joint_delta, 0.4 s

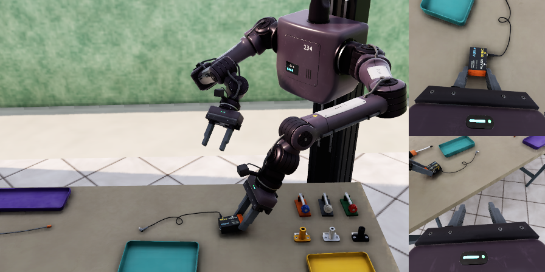R joints 59 20 -55 106 -75 -60 120, 567 33 85, 72 26 -65, 34 -94 0, 54. L joints 96 48 -104 68 -51 10 87, 700 313 28, 47 -24 -85, -45 -89 0, 39. Torso joints 582. Camera 1340 1027 850, -52 -69 -50, -79 62 -4

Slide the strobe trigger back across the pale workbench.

R498502499502503499498500 L500400404250516740290488 T501
